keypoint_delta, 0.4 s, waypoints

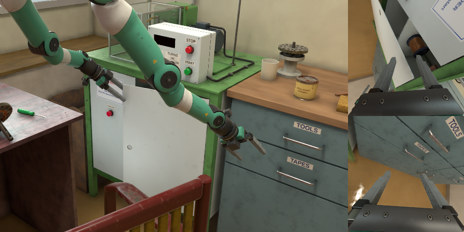R 301 683 1214, 64 71 31, 76 -52 -39, 80. L -188 640 1620, 71 67 23, 1 -34 94, 53. Base. Camera 1391, 2 41 91, 100 -5 0

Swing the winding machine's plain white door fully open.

R500500500 L514504498501515451502480551 B500500500
